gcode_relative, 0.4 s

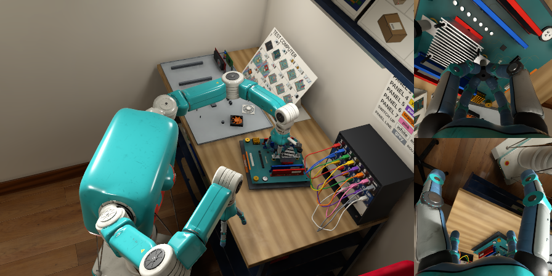R 367 -176 241, 0 -1 -100, -24 97 -1, 126, tips 0 -73 123, 72 0 123, 0 72 123, -72 0 123. L 535 303 93, 0 1 -100, 15 -99 -1, 16, tips 0 15 121, 14 0 122, 0 -14 122, -15 0 121. Base. Camera 388 -826 1326, -9 67 -73, 98 19 5

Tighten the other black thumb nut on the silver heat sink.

T2 G91 G1 X-0.4 Y0.0 Z-0.2 A-0.9 B0.1 C-48.3 S0.1
